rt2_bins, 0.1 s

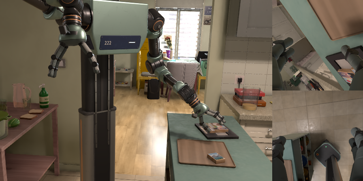R 417 -374 473, 31 -12 -94, -67 -73 -13, 126, tips 0 -75 146, 12 74 147, -12 74 147. L 383 437 110, 61 39 -69, -76 4 -65, 96, tips 0 57 146, 12 -56 147, -12 -56 147. Base. Camera 1240 -736 619, -78 58 -23, 59 80 3

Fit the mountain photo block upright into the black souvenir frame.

0 128 128 128 128 128 128 0 128 128 128 128 128 128 128 128 128 131 125 128 117 122 137 61 128 128 128 128 128 128 128 128 128 128 128 128
